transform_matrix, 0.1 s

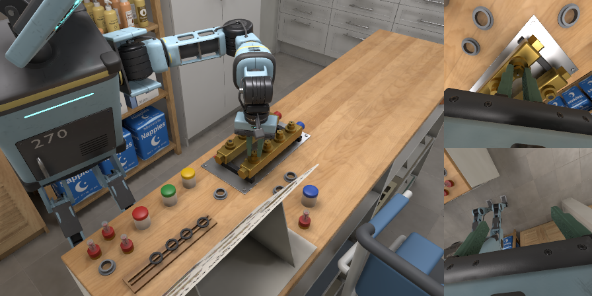R 307 -394 345, 0 0 -100, 0 -100 0, 110. L 422 418 95, -1 0 -100, -76 -65 1, 17. Base. Camera 989 -93 763, -62 43 -65, 59 80 -3
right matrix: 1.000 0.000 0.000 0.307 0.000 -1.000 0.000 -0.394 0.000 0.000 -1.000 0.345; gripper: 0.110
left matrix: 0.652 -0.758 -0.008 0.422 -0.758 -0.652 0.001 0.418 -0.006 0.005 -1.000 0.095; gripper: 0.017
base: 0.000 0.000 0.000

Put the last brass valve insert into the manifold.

right matrix: 1.000 -0.001 -0.001 0.307 -0.001 -1.000 0.001 -0.394 -0.001 -0.001 -1.000 0.345
left matrix: 0.652 -0.758 -0.008 0.422 -0.758 -0.652 0.000 0.418 -0.005 0.005 -1.000 0.094; gripper: 0.028
